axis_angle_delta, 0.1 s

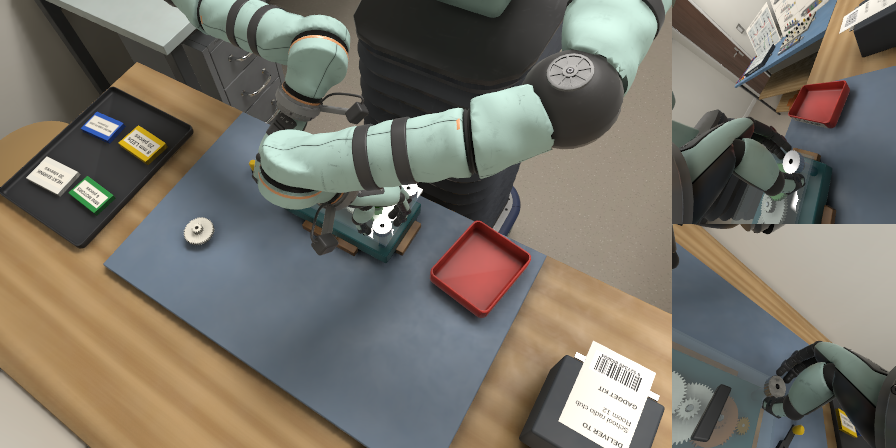R 431 -79 921, 0 0 -100, 94 -34 0, 31, tips 13 18 104, 18 61 105, 3 61 105. L 430 89 921, 0 0 -100, 82 -57 0, 31, tips 12 -17 105, 18 -62 105, 4 -61 105. Base. Camera 734 285 1558, -37 -34 -86, -55 83 -10

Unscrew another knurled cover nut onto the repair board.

right position: 0.0 0.0 0.0; rotation: 0.05 0.12 -0.99 0.3; gripper: 2.7; thumb: 0.0 0.3 0.0; index: 0.0 -0.4 0.0; middle: 0.0 -0.3 0.0
left position: 0.0 0.0 0.0; rotation: 0.05 0.12 -0.99 0.2; gripper: 2.7; thumb: 0.1 -0.4 0.0; index: 0.0 0.3 0.0; middle: 0.0 0.4 0.0
base: 0.0 0.0 0.0
